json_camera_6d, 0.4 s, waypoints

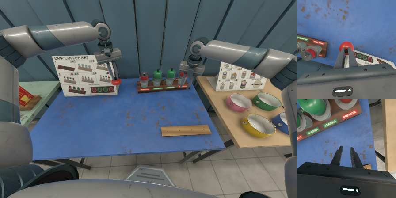R 244 -82 669, 0 66 75, 92 30 -26, 31. L -215 -137 637, 0 67 74, -86 37 -34, 14. Base. Head 7 49. Camera 596, 0 -66 -75
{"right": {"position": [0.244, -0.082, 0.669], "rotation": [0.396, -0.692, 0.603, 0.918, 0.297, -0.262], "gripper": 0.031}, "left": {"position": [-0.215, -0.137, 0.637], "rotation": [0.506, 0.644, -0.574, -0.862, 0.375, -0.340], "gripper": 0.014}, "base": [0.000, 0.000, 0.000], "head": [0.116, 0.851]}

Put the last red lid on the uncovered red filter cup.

{"right": {"position": [0.245, -0.082, 0.670], "rotation": [0.396, -0.692, 0.603, 0.918, 0.297, -0.262], "gripper": 0.031}, "left": {"position": [-0.062, -0.227, 0.700], "rotation": [0.507, 0.649, -0.568, -0.862, 0.381, -0.335], "gripper": 0.000}, "base": [0.000, 0.000, 0.000], "head": [0.117, 0.851]}
